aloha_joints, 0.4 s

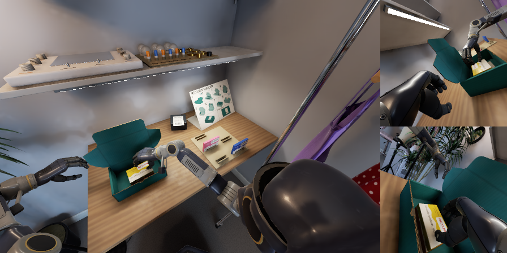R joints 30 29 -48 84 57 -55 -41, 554 -28 68, 22 30 -93, 55 74 37, 42, tips 15 20 124, 21 78 125, 4 78 125, -12 78 121, -27 81 109. L joints 16 57 26 32 50 -97 -96, 637 220 115, 21 -53 -82, -30 77 -57, 33, tips 14 -23 124, 21 -70 125, 4 -70 125, -13 -72 122, -28 -73 110. Torso joints 580. Base. Camera 105 -44 651, 66 -40 -64, -52 -86 0
[0.279, 0.998, 0.454, 0.551, 0.865, -1.685, -1.679, 0.34, 0.014, -0.023, 0.124, 0.021, -0.070, 0.125, 0.004, -0.070, 0.125, -0.013, -0.072, 0.122, -0.028, -0.073, 0.110, 0.517, 0.500, -0.839, 1.474, 0.989, -0.957, -0.713, 0.44, 0.015, 0.020, 0.124, 0.021, 0.078, 0.125, 0.004, 0.078, 0.125, -0.012, 0.078, 0.121, -0.027, 0.081, 0.109, 0.580, 0.000, 0.000, 0.000]

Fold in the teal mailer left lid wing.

[0.278, 1.005, 0.452, 0.538, 0.859, -1.667, -1.682, 0.33, 0.014, -0.023, 0.124, 0.021, -0.070, 0.125, 0.004, -0.071, 0.125, -0.013, -0.072, 0.122, -0.027, -0.073, 0.110, 0.512, 0.495, -0.841, 1.453, 0.993, -0.944, -0.728, 0.53, 0.015, 0.012, 0.124, 0.021, 0.078, 0.125, 0.004, 0.078, 0.125, -0.012, 0.079, 0.121, -0.027, 0.081, 0.109, 0.579, 0.000, 0.000, 0.000]
